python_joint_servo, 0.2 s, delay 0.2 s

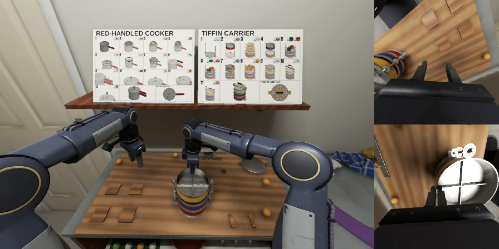R joints -13 39 27 77 -34 81 -42, 487 -24 158, 0 0 -100, -100 3 0, 4. L joints -17 21 -10 80 -16 83 -27, 482 221 212, 0 0 -100, 61 80 0, 47. Torso joints 435. Base. Head 0 31. Camera 63 1 653, 86 0 -51, 0 -100 0
right.servo_j([-0.224, 0.688, 0.480, 1.352, -0.588, 1.420, -0.735])
right.gripper.move(0.004)
left.servo_j([-0.294, 0.365, -0.168, 1.388, -0.286, 1.446, -0.472])
left.gripper.move(0.047)
torso.move(0.435)
base.move(0.000, 0.000, 0.000)
head.move(0.001, 0.537)

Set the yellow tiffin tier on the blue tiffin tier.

right.servo_j([-0.216, 0.696, 0.475, 1.371, -0.592, 1.396, -0.732])
right.gripper.move(0.000)
head.move(-0.002, 0.540)
